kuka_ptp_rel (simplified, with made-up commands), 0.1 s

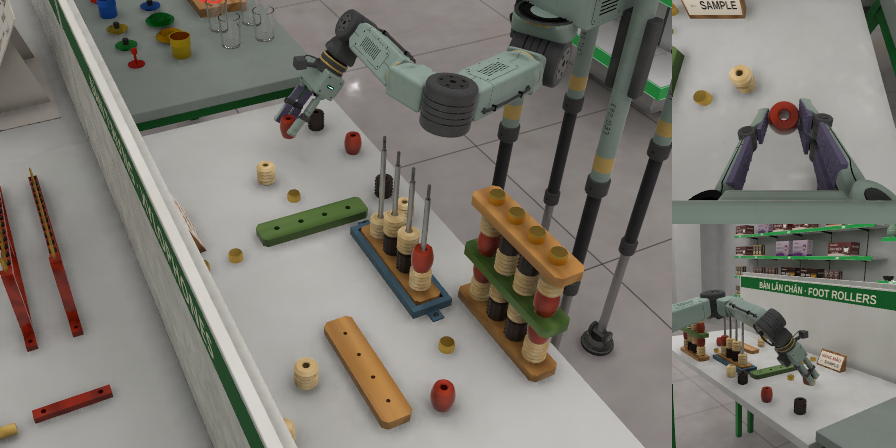R joints -20 98 88 126 -58 -90 84, 659 -300 82, 63 -13 -77, -20 -98 0, 37. Torso joints 618. Base. Camera 1456 934 1021, -46 -61 -64, -80 60 0

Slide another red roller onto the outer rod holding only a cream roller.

PTP_REL {A1 -3.08, A2 0.74, A3 -2.70, A4 1.22, A5 -2.19, A6 -0.11, A7 2.02}
GRIP(1.1)
